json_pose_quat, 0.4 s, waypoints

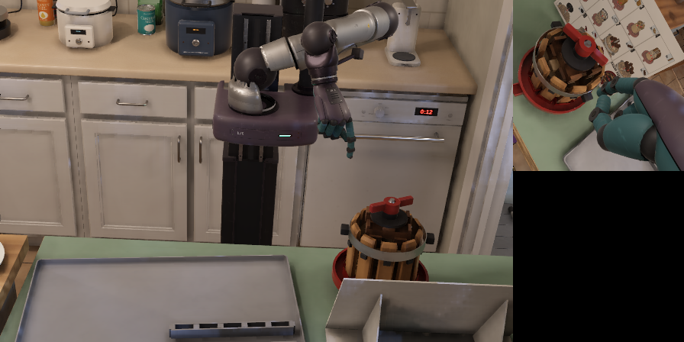R 368 184 1206, -19 -10 -98, 85 48 -21, 0, tips 32 78 95, 28 110 121, 6 40 64, -10 37 59, -22 38 55. Base. Camera 1898 -14 2005, -86 2 -50, -1 100 5
{"arm": {"position": [0.368, 0.184, 1.206], "rotation": [0.054, -0.503, -0.858, 0.092], "gripper": 0.000, "thumb": [0.032, 0.078, 0.095], "index": [0.028, 0.110, 0.121], "middle": [0.006, 0.040, 0.064], "ring": [-0.010, 0.037, 0.059], "little": [-0.022, 0.038, 0.055]}, "base": [0.000, 0.000, 0.000]}

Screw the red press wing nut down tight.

{"done": true}
